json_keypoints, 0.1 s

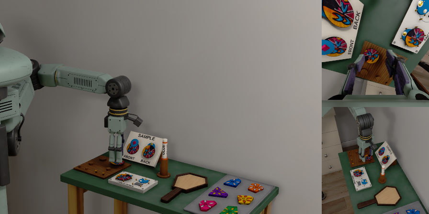R 597 -165 53, 0 -1 -100, -91 -41 0, 56. Camera -756 -1289 757, 78 55 -29, 58 -81 3
{"arm": {"points": [597.6, -163.9, 173.3, 632.0, -149.2, 53.2, 562.7, -180.3, 53.5]}}

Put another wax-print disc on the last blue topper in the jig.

{"arm": {"points": [606.8, -154.4, 167.3, 638.4, -132.8, 47.4, 575.2, -174.9, 47.3]}}
